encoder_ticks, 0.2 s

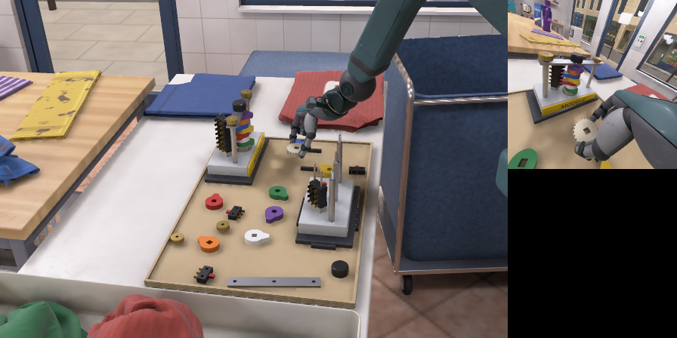R joints 73 44 110 -17 34, 259 -560 85, 37 -7 -93, -17 -99 0, 26, tips 15 16 125, 15 71 125, 7 44 65. Torso joints 695. Base. Camera 932 547 805, -38 -77 -52, -88 48 -5
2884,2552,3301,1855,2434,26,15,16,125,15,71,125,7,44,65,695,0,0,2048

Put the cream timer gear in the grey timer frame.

2857,2432,3428,1854,2431,11,16,26,124,16,64,124,7,45,64,695,0,0,2048
